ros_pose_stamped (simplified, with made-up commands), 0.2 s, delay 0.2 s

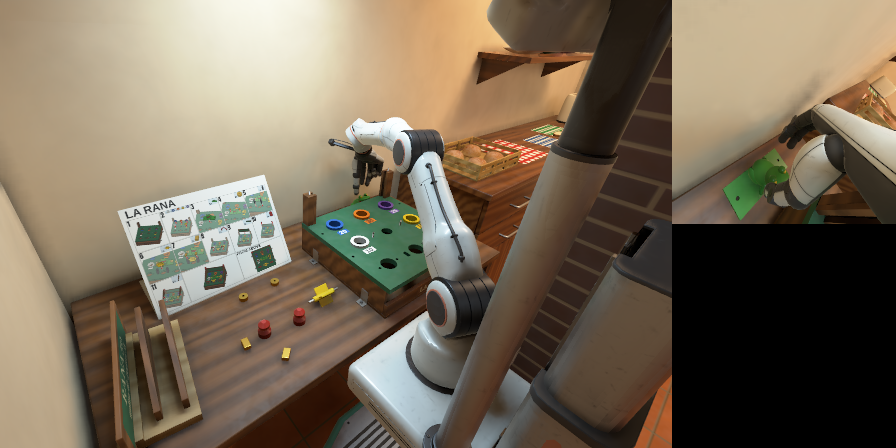R 768 -391 116, 0 0 -100, 46 -89 0, 79, tips 21 16 177, 34 116 178, 9 116 178, -14 57 94, -31 56 84. Base. Camera -142 527 705, 64 -56 -52, -63 -77 5
pose: {position: {x: 0.7677, y: -0.3912, z: 0.1160}, orientation: {x: 0.972, y: 0.236, z: 0.000, w: 0.001}}
gripper: {position: 0.0785}
thumb: {thumb_x: 0.0210, thumb_y: 0.0162, thumb_z: 0.1766}
index: {index_x: 0.0338, index_y: 0.1161, index_z: 0.1783}
middle: {middle_x: 0.0093, middle_y: 0.1160, middle_z: 0.1781}
ring: {ring_x: -0.0139, ring_y: 0.0571, ring_z: 0.0939}
little: {little_x: -0.0307, little_y: 0.0559, little_z: 0.0841}
base: {forward: 0.0000, left: 0.0000, turn_left: 0.000}

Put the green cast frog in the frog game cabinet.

pose: {position: {x: 0.7676, y: -0.3914, z: 0.0986}, orientation: {x: 0.972, y: 0.235, z: 0.000, w: 0.001}}
gripper: {position: 0.0786}
thumb: {thumb_x: 0.0211, thumb_y: 0.0163, thumb_z: 0.1766}
index: {index_x: 0.0338, index_y: 0.1157, index_z: 0.1782}
middle: {middle_x: 0.0092, middle_y: 0.1166, middle_z: 0.1781}
ring: {ring_x: -0.0139, ring_y: 0.0571, ring_z: 0.0941}
little: {little_x: -0.0305, little_y: 0.0559, little_z: 0.0842}
base: {forward: 0.0002, left: 0.0000, turn_left: 0.000}
